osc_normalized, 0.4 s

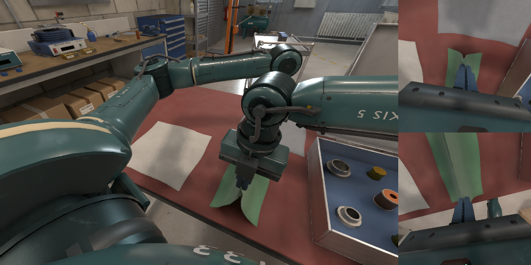R 308 126 97, 0 0 -100, 25 -97 0, 2. L 494 181 96, -1 1 -100, 24 -97 -1, 2. Base. Head 43 40. Camera 91 58 415, 56 52 -64, 68 -73 0

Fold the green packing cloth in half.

[-0.038, 0.127, 0.157, 0.000, 0.000, 0.000, 0.94, -0.040, 0.129, 0.158, 0.000, 0.000, 0.000, 0.94, 0.000, 0.000, 0.000, 0.000, 0.000]
